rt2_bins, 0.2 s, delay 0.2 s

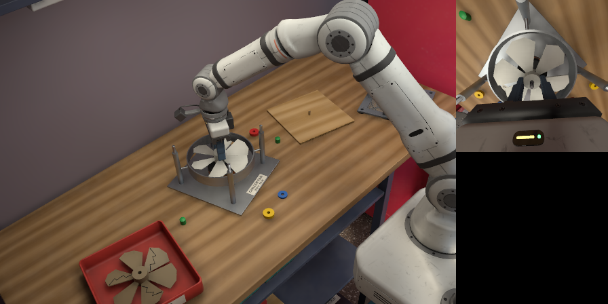R 600 218 90, 0 0 -100, 89 -45 0, 34. Camera -188 773 941, 60 -44 -66, -66 -75 -9

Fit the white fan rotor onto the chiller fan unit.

0 128 128 128 128 128 128 149
